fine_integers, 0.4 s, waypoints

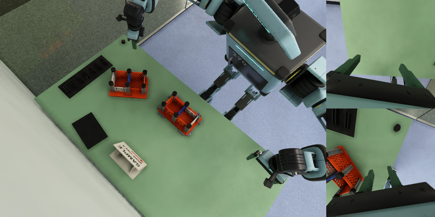R 465 -463 127, 0 0 -100, -78 -63 0, 38. L 439 385 152, 0 0 -100, 0 -100 0, 110. Base. Camera 886 181 1028, -31 -27 -91, -78 62 8
46540,-46273,12675,-28343,13513,99,3824,43862,38495,15200,31398,15,17,11000,0,0,0

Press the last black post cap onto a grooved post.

46337,-55745,11297,-28375,13544,65,3824,43872,38508,15186,31402,17,11,11000,17,-15,1
